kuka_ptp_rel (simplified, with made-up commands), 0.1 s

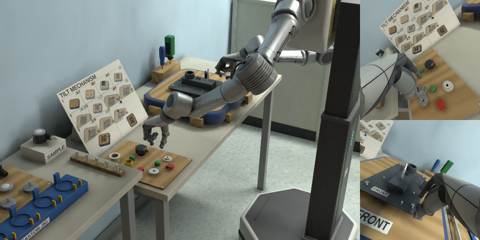R joints -3 23 -45 118 -18 -62 58, 478 -106 108, 18 18 -97, 98 -1 19, 8, tips 17 34 122, 18 68 124, 7 47 80, -11 44 71. L joints -12 77 -31 103 28 -22 51, 447 574 100, 0 0 -100, -100 -1 0, 15, tips 15 -29 134, 16 -72 135, 7 -47 80, -11 -43 71. Torso joints 869. Base. Camera -458 1999 1116, 43 -77 -48, -87 -49 0

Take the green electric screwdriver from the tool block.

R: PTP_REL {A1 2.18, A2 0.38, A3 1.06, A4 -0.09, A5 2.47, A6 -1.49, A7 -0.92}
R: GRIP(7.5)
L: GRIP(14.9)
